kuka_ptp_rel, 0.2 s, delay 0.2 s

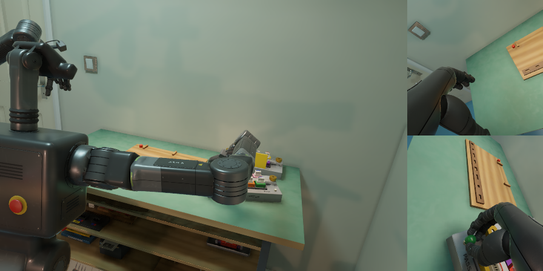R joints 62 98 -54 91 129 -71 -65, 395 -503 71, 0 3 -100, 60 80 2, 9, tips 15 35 124, 23 60 125, 6 58 125, -10 43 56, -22 42 50. L joints 132 36 -62 111 96 -115 75, 386 124 361, 0 0 -100, -100 0 0, 96, tips 15 12 123, 21 -106 124, 4 -106 125, -13 -107 122, -28 -104 102. Torso joints 175. Base. Camera -558 -544 598, 93 10 -34, 14 -99 9

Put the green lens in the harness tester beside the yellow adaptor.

R: PTP_REL {A1 -0.25, A2 -0.05, A3 -0.45, A4 0.01, A5 0.12, A6 0.59, A7 -0.41}
R: GRIP(0.0)
